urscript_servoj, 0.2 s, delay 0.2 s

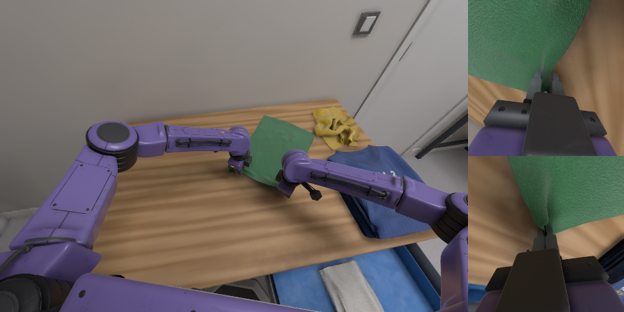R joints 77 40 82 105 -86 -92 34, 481 -136 844, 14 -6 -99, 88 -45 16, 6. L joints 89 17 66 77 -73 -70 -27, 563 46 836, 14 -5 -99, -94 32 -15, 21. Torso joints 778. Base. Head 8 52. Camera 123 10 1487, 61 8 -79, 14 -99 0
servoj([1.3384, 0.7028, 1.4262, 1.8380, -1.5073, -1.6074, 0.5951]) # right
rq_move(238) # right
servoj([1.5501, 0.2970, 1.1517, 1.3515, -1.2669, -1.2263, -0.4639]) # left
rq_move(199) # left
set_torso([0.778])
set_base([0.000, 0.000, 0.0000])
set_head([0.1386, 0.9080])

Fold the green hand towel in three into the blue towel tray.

servoj([1.3380, 0.7009, 1.4271, 1.8326, -1.5051, -1.6066, 0.5892]) # right
servoj([1.5359, 0.2832, 1.1572, 1.3119, -1.2672, -1.2104, -0.4925]) # left
rq_move(230) # left
set_base([0.000, 0.000, 0.0006])
